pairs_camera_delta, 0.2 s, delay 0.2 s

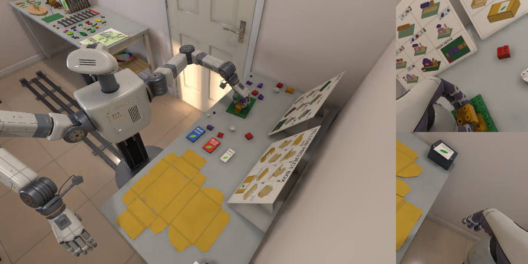R -403 359 749, 2 62 78, 66 58 -48, 96, tips 15 -12 123, 21 106 124, 4 106 125, -13 107 122, -28 104 102. L 246 -162 1228, 2 63 77, -89 -34 30, 25, tips 15 -25 124, 25 -65 126, 6 -66 125, -10 -42 56, -22 -41 51. Base. Camera 930, -2 -63 -78

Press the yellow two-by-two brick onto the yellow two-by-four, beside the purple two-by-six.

R: position x=+0 y=+0 z=+0 | L: position x=-6 y=+3 z=+13 rotation rx=+0.0 ry=+1.9 rz=+2.3 grip=-15 thumb thumb_x=+4 thumb_y=-33 thumb_z=-13 index index_x=-3 index_y=+20 index_z=-7 middle middle_x=+0 middle_y=+15 middle_z=-7 ring ring_x=-1 ring_y=+0 ring_z=+0 little little_x=+1 little_y=+0 little_z=+0 | base forward=+0 left=+0 turn_left=+0.0
